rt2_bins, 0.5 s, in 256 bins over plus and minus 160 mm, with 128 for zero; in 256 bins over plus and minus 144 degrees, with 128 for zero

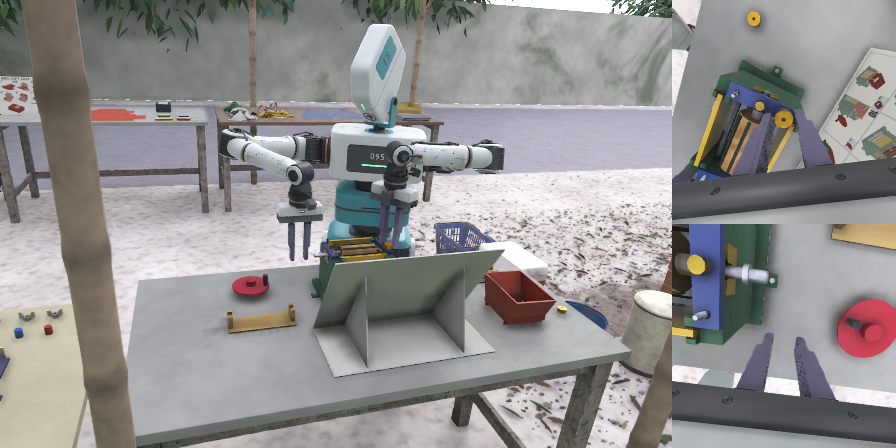R 440 -219 99, 0 0 -100, 36 -93 0, 30. L 464 48 182, 0 0 -100, 57 82 0, 32. Base. Camera 1764 -42 748, -93 -5 -37, -7 100 5

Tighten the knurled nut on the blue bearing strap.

0 128 128 128 128 128 128 194 128 128 128 128 128 184 192 128 128 128
